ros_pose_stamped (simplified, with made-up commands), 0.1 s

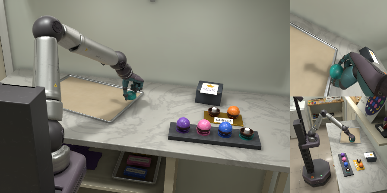R 631 -162 54, 0 0 -100, 88 -47 0, 31, tips 15 15 124, 16 76 125, 6 44 67, -10 40 60, -21 40 54. Base. Camera -783 -416 763, 89 12 -45, 15 -99 4
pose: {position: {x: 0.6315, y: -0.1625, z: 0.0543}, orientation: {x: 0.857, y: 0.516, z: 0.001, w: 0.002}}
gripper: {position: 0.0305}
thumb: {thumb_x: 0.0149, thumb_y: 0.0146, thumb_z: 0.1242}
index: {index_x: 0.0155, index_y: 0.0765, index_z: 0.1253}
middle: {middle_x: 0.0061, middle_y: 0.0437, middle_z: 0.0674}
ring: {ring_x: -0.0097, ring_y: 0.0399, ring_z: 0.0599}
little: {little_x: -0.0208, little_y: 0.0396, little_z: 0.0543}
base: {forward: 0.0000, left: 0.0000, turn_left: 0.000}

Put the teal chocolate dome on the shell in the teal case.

pose: {position: {x: 0.6066, y: -0.2241, z: 0.0679}, orientation: {x: 0.863, y: 0.505, z: 0.001, w: 0.001}}
gripper: {position: 0.0160}
thumb: {thumb_x: 0.0157, thumb_y: 0.0273, thumb_z: 0.1224}
index: {index_x: 0.0166, index_y: 0.0636, index_z: 0.1233}
middle: {middle_x: 0.0061, middle_y: 0.0437, middle_z: 0.0648}
ring: {ring_x: -0.0098, ring_y: 0.0404, ring_z: 0.0584}
little: {little_x: -0.0206, little_y: 0.0398, little_z: 0.0529}
base: {forward: 0.0000, left: -0.0001, turn_left: 0.000}
